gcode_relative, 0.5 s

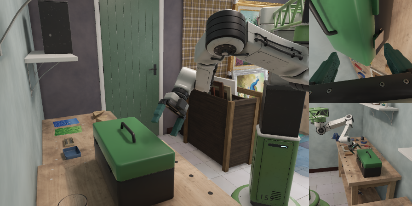R 434 -467 220, 65 -22 -73, -54 54 -65, 94. Camera 1193 -239 533, -91 -32 -27, -33 94 -1

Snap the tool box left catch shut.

M2
